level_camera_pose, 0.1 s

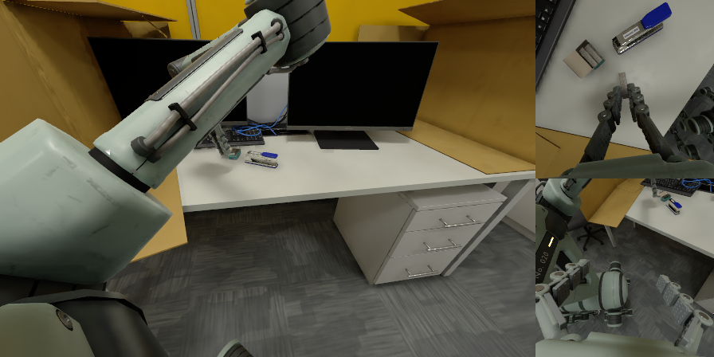R 235 92 80, -67 63 40, 69 32 65, 116. L -145 281 590, 23 96 18, 77 -6 -64, 12. Camera 1108, 0 56 83, 100 0 0
R559523270433563540569532565116 L464570398523596518577494436012

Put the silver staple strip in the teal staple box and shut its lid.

L465571405514597520590496456008
